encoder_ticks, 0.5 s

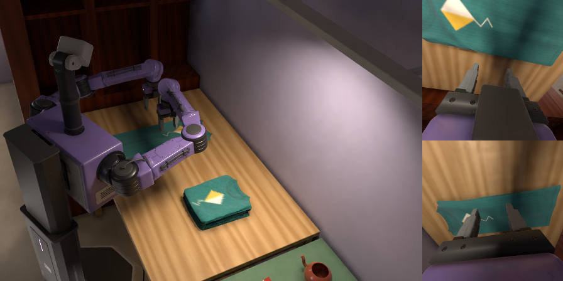R joints 99 15 87 82 -46 -110 33, 514 0 926, 0 0 -100, -93 36 0, 59. L joints 77 31 115 79 -55 -134 -19, 584 174 915, 0 0 -100, -93 37 0, 60. Torso joints 671. Base. Camera -555 -1061 2119, 61 46 -64, 65 -75 8
3171,2224,3035,2984,1524,797,2428,59,2928,2405,3355,2946,1420,527,1830,60,671,0,0,2048

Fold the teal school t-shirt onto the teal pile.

3121,2183,3037,2940,1467,821,2418,59,2877,2402,3361,2956,1351,577,1799,60,671,0,0,2048
